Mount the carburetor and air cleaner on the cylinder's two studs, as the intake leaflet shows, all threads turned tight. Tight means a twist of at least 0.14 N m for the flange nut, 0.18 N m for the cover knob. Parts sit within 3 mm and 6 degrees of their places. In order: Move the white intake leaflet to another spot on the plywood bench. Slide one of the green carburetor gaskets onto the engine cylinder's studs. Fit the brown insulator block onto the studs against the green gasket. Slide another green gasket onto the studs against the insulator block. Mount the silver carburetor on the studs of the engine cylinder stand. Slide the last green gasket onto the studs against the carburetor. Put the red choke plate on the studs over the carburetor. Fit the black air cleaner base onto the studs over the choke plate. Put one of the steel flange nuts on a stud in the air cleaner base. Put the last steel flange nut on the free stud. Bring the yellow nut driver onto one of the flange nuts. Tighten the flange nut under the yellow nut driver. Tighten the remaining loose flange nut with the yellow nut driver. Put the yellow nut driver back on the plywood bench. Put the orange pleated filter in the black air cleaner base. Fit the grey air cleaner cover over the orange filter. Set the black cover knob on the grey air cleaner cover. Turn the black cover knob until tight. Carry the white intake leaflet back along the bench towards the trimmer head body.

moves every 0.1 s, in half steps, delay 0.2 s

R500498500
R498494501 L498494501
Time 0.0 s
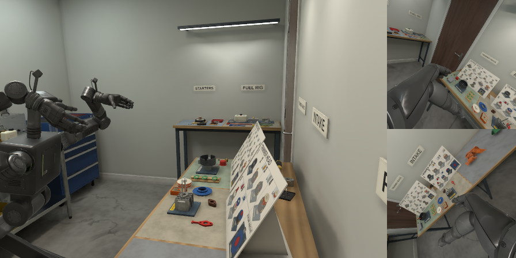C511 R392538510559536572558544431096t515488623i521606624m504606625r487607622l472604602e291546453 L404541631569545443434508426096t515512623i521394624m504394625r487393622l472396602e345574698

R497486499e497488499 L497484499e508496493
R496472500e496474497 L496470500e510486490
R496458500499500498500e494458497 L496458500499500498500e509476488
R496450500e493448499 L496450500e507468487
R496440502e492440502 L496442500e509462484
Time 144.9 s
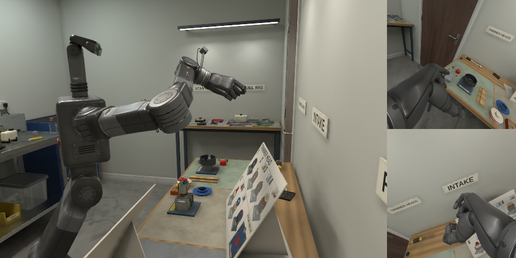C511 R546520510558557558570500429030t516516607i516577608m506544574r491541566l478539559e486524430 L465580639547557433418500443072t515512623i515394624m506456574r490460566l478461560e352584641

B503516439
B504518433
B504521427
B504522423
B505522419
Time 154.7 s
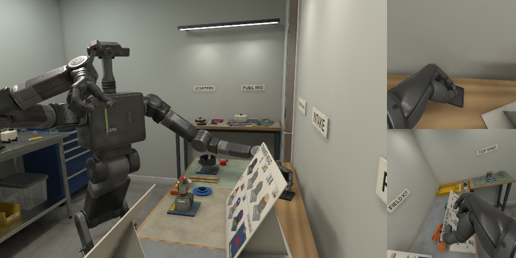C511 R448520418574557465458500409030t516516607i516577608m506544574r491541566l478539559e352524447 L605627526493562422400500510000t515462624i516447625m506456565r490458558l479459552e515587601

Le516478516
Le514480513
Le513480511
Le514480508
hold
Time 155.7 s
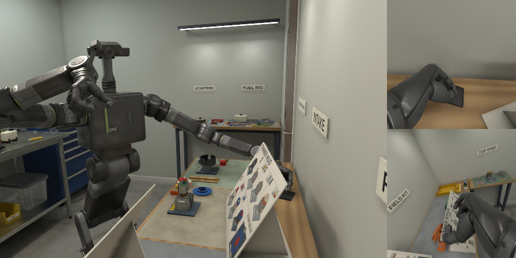C511 R448520418574557465458500409030t516516607i516577608m506544574r491541566l478539559e352524447 L605627526493562422400500510000t515462624i516447625m506456565r490458558l479459552e519580606

L480464509
L460458519e507470583
L432452526e505452613
L407452526500502500500e497448616
L388454520e484464607
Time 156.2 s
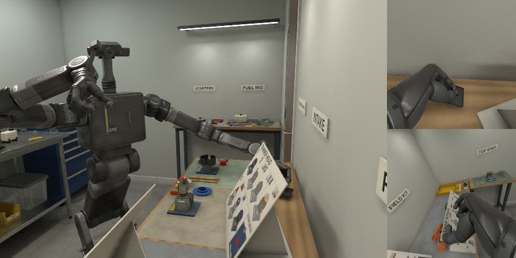C511 R448520418574557465458500409030t516516607i516577608m506544574r491541566l478539559e352524447 L600621528492561421401500510000t515462624i516447625m506456565r490458558l479459552e520575620

L382452514498504501500e473480592
L381450508
L384446504498504501500
L384446497
L387446494500504500500
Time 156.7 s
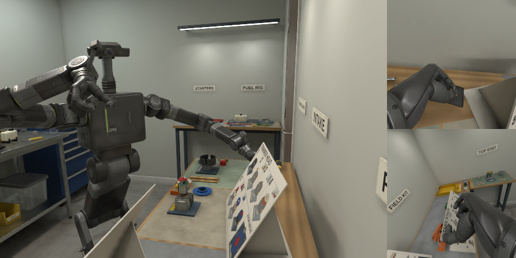C511 R448520418574557465458500409030t516516607i516577608m506544574r491541566l478539559e352524447 L575610532491561422401501512000t515462624i516447625m506456565r490458558l479459552e515570641

L389442485500504500500
L393440479500504500500
L396438468498504501500
L400438459498504501500e507512480
L408436448501504502500
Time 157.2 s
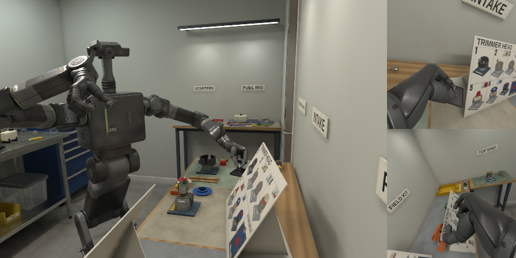C511 R448520419574557465458500409030t516516607i516577608m506544574r491541566l478539559e352524447 L549598530489561422401501515000t515462624i516447625m506456565r490458558l479459552e511569647

L414432440501504502500
L425432429500506500500
L432432421500506500500
L443434413500506500500
L449434407
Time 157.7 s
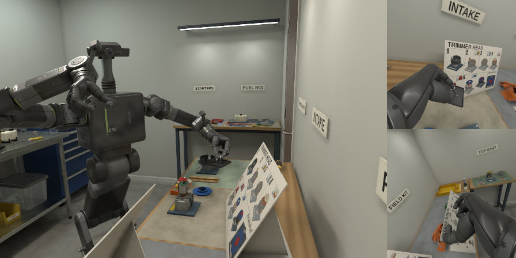C511 R448520418574557465458500409030t516516607i516577608m506544574r491541566l478539559e352524447 L528583516486561422402500518000t515462624i516447625m506456565r490458558l479459552e516577631

L460436403500504500500e520506361
L466436400500504500500e516490363
L474438403500504500500
L477446412
L486462441
